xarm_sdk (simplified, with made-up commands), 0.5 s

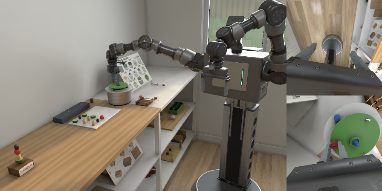R 281 -859 156, 0 0 -100, 22 98 0, 24. L 453 56 300, 0 0 -100, 0 -100 0, 110. Base. Camera 1612 593 743, -71 -62 -34, -64 76 -4
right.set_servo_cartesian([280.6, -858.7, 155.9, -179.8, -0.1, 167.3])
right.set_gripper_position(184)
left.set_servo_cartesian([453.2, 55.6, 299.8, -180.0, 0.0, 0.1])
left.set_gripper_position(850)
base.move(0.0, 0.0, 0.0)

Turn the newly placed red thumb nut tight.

right.set_servo_cartesian([280.5, -859.1, 156.5, -179.8, -0.1, 171.4])
right.set_gripper_position(300)
left.set_servo_cartesian([453.1, 56.2, 299.9, -180.0, 0.0, 0.1])
